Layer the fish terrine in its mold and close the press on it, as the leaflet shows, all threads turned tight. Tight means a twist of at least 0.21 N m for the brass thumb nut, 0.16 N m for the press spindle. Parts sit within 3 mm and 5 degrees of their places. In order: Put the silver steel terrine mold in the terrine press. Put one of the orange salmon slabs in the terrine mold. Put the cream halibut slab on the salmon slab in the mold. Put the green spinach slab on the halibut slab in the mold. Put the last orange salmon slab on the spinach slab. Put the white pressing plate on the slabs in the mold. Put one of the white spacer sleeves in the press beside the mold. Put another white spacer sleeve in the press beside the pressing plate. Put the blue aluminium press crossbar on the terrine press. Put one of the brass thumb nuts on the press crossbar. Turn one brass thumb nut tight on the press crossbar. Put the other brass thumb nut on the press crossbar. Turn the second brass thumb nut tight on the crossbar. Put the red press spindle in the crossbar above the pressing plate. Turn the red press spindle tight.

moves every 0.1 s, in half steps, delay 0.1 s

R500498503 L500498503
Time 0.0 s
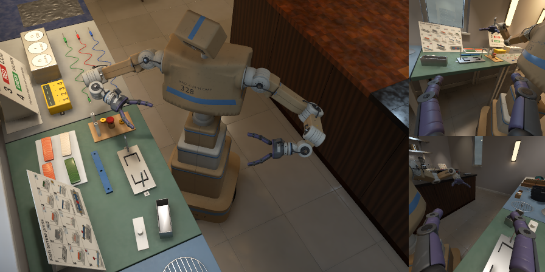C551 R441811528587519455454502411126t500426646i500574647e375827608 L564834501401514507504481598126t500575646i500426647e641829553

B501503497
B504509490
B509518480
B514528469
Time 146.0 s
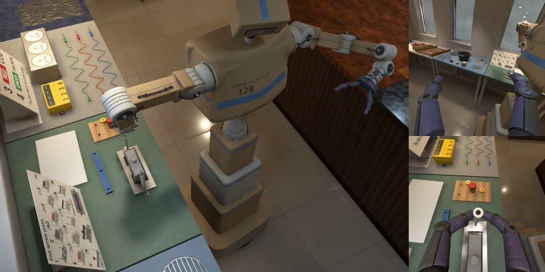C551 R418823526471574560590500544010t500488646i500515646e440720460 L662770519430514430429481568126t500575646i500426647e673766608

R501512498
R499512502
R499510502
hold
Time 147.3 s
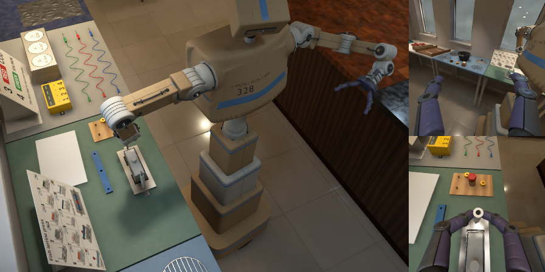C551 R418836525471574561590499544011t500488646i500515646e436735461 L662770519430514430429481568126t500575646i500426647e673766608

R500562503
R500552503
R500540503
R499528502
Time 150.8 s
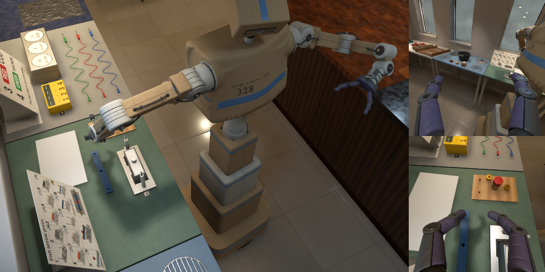C551 R388840520473578556589499545042t500470646i500529646e434739463 L662769519430514430429481568126t500575646i500426647e673766607

R504582419497498500500
R517584422
R523578433
R524572444
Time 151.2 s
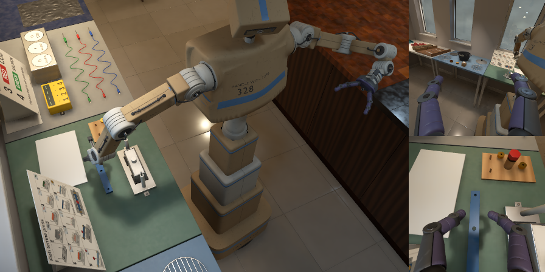C551 R387855504473579555589499545042t500470646i500529646e435753466 L662770519430514430429481568126t500575646i500426647e673766607

R518558463
R510542482
R501520496
hold
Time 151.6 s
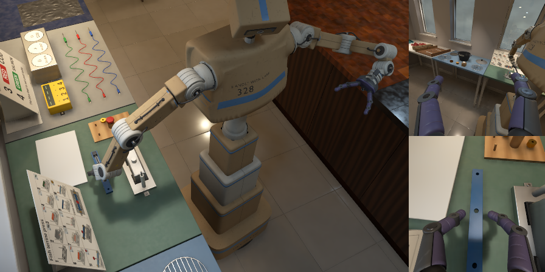C551 R391869494473579555589499545042t500470646i500529646e440767467 L662770518430514430429481568126t500575646i500426647e673766607

hold
hold
R498508506
R495518512
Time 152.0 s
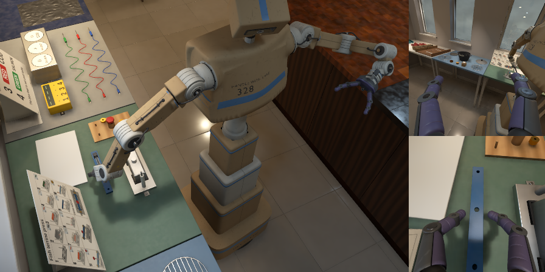C551 R391871493472579555589500545042t500470646i500529646e441769467 L662770519430514430429481568126t500575646i500426647e673766608

R491526516
R491528516
R493526515e515536516
R494520510e512526513
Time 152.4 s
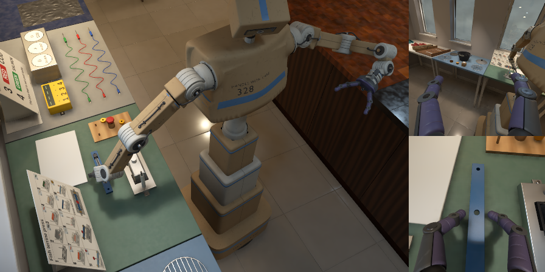C551 R390876496473579555589499545042t500470646i500529646e443776470 L662770519430514430429481568126t500575646i500426647e673766608

Re506516508
R500504503
hold
hold
